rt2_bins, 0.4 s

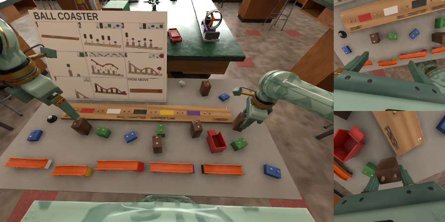R 450 -323 852, 0 -1 -100, 95 -33 1, 50. L 385 334 1008, 0 0 -100, -43 -90 0, 110. Base. Head 1 54. Camera 158 2 1318, 59 1 -81, 2 -100 0

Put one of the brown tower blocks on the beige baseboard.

0 144 175 135 128 127 71 172 128 128 128 128 128 128 0 128 128 128 128 128
